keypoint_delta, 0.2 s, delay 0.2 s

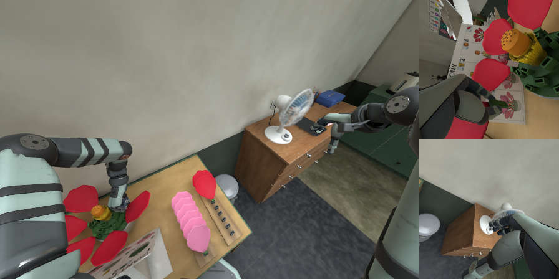R 346 305 306, 0 100 0, 3 0 100, 81, tips 13 -10 103, 18 89 104, 3 90 105, -11 90 102. L -348 613 214, 22 97 -6, 20 2 98, 4, tips 13 -29 104, 13 -52 105, 5 -38 53, -8 -36 46. Base. Camera 826, 0 71 71, 100 0 0

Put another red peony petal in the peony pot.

R500500500 L464533479497501506505501514t501487495i502514495m500500500r500500500 B500500500
